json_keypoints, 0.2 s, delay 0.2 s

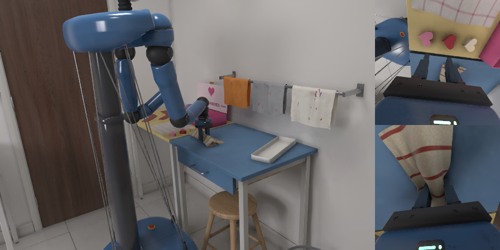R 460 47 805, 1 0 -100, -99 10 -1, 34. L 389 236 897, 9 0 -100, 100 0 9, 40. Base. Camera -519 -1444 1431, 48 83 -29, 85 -52 -7
{"right": {"points": [459.3, 46.9, 925.2, 486.9, 44.7, 805.4, 433.4, 50.2, 805.0]}, "left": {"points": [378.4, 236.9, 1016.6, 419.3, 236.2, 899.8, 359.2, 236.5, 894.4]}, "base": [0.0, 0.0, 0.000]}

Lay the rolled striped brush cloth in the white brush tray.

{"right": {"points": [457.9, 46.9, 924.4, 478.0, 45.0, 804.5, 438.4, 49.1, 804.4]}, "left": {"points": [378.3, 236.9, 1016.6, 419.2, 236.3, 899.8, 359.1, 236.5, 894.3]}, "base": [-0.1, 0.0, 0.000]}
